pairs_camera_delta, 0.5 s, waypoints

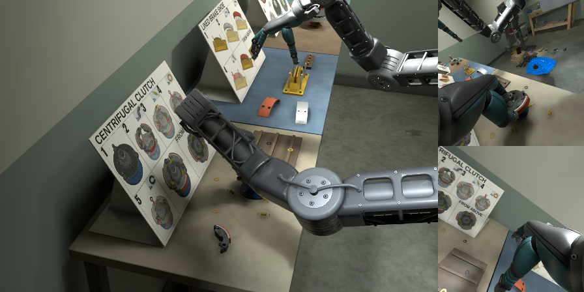R 157 -247 1376, -1 84 55, -94 -19 28, 96, tips 15 -12 123, 21 106 124, 4 106 125, -13 107 122. L 60 56 1212, 13 88 45, -71 40 -58, 4, tips 16 -34 123, 16 -61 125, 7 -45 63, -10 -43 56. Base. Camera 802, 1 -84 -55

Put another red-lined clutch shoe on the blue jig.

R: position x=+0 y=+0 z=+0 | L: position x=+0 y=+3 z=+4 grip=-4 thumb thumb_x=+4 thumb_y=-33 thumb_z=-17 index index_x=+7 index_y=+34 index_z=-18 middle middle_x=+0 middle_y=+0 middle_z=+0 ring ring_x=+0 ring_y=+0 ring_z=+0
